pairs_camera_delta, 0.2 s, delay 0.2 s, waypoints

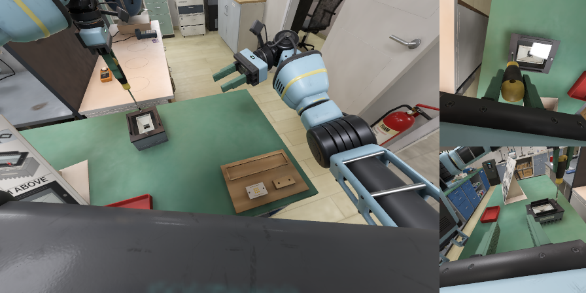R 4 -190 431, -88 47 -2, -41 -75 52, 50. L -337 -248 483, 0 59 81, 36 75 -55, 33. Base. Head 4 55. Camera 490, 0 -58 -82

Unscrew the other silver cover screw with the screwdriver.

R: position x=+0 y=+0 z=+0 rotation rx=+0.0 ry=+0.2 rz=-0.1 | L: position x=-2 y=-3 z=+2 rotation rx=+0.0 ry=+31.9 rz=+43.6 grip=-33 | base forward=+0 left=+0 turn_left=+0.0 | head pan=-0.1 tilt=-0.1
